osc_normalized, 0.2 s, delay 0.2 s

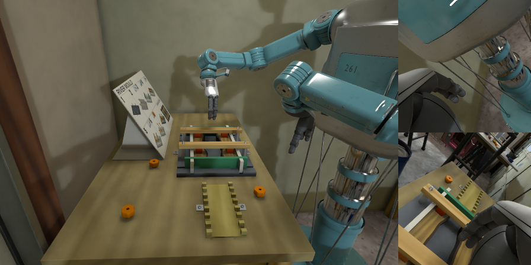R 486 -289 143, -1 0 -100, 28 96 0, 44, tips 15 17 125, 21 76 125, 4 76 125. L 327 20 143, 0 0 -100, 86 50 0, 96, tips 15 9 124, 22 -103 125, 4 -103 126. Base. Camera 787 473 431, -28 -87 -41, -95 30 2

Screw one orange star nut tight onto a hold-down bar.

[0.000, 0.000, 0.000, 0.000, 0.000, 0.000, 0.09, 0.000, 0.000, 0.000, 0.000, 0.000, 0.000, 0.000, 0.000, 0.000, 0.000, 0.000, 0.000, 0.000, 0.000, 0.000, -1.00, 0.000, 0.000, 0.000, 0.000, 0.000, 0.000, 0.000, 0.000, 0.000, 0.000, 0.000, 0.000]
